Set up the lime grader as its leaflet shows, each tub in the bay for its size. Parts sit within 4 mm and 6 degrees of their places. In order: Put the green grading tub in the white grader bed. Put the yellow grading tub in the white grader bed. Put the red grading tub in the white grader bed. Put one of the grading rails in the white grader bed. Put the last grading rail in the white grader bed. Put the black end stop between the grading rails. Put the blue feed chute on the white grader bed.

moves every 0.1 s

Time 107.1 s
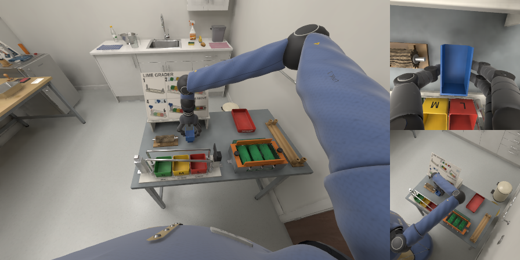C548 R490665390500600500600500507052t500463676i515537677m485537678e583531364 E506548

R486463488500509500500t500520495i500483497m500483497e497480497
R479461482500513500500
R474462478500517500500
R472465476500518500500e481476498
R473469476499518500500e476469496
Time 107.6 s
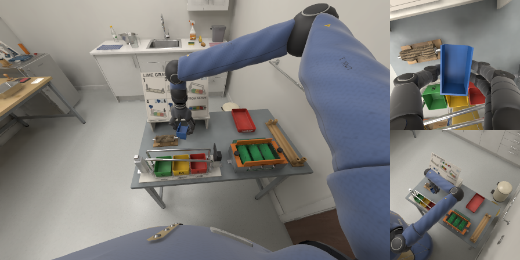C548 R479645381500600501598500481052t500462676i515537678m485537678e578519362 E506548

R472471476499518500500t500519496i500485497m500485497e477477497
R472473476499519500500e480486498
R473474476499518500500t500518496m500486497e477477495
R473475476500518500500i500486497e476475494
R472475476500518500500e477484496
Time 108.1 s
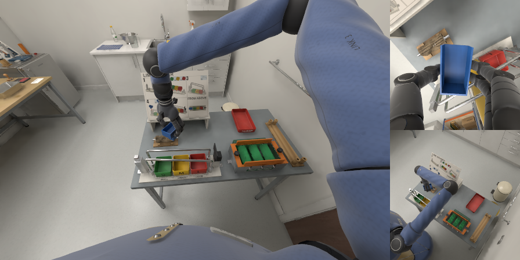C548 R465631369500600500586500449052t500462676i515537678m485537678e565505360 E506548

R472477476499518500500t500517495m500487497e480492498
R473478476499518500500t500517496e479488496
R473479476500518500500e475479492
R472480475500518500500i500487497e474481492
R472480476500518500500e477489495
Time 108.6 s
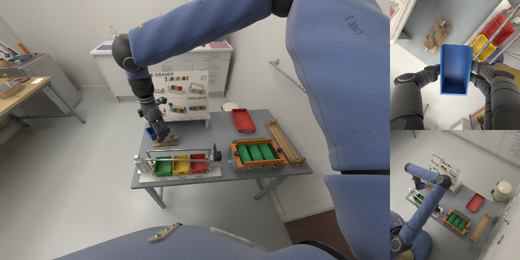C548 R450620356500600500564500423052t500462676i515537678m485537678e552496356 E506548

R472482476499519500500e478496497
R472483477499519500500e476488493
R473486476500518500500e474482489
R473489475500518500500e475488491
R474494476500517501500
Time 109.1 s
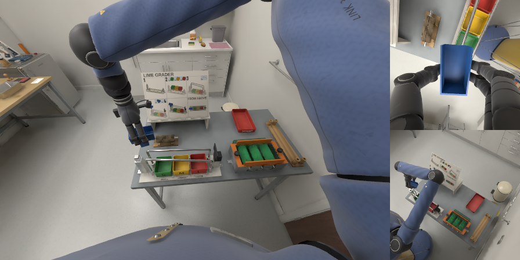C548 R436612344500600500533500406052t500462676i515537678m485537678e538490352 E506548

R476499479500516501500
R479507482499514500500
R483516484499512500500
R488520489500508500500
R494521494
